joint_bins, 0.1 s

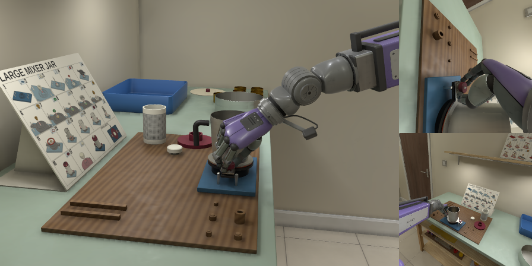R joints -11 74 22 -12 -28 -29, 667 92 76, 31 -41 -86, 79 61 -1, 25, tips 15 27 122, 24 67 123, 7 66 123, -9 31 78, -18 32 70. Torso joints 694. Base. Camera 707 933 406, 3 -95 -30, -100 -4 2

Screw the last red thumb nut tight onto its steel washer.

122 128 132 99 117 170 18 128 134 126 127 125 127 128 125 126 128 127 126 128 127 126 128 128 128 128
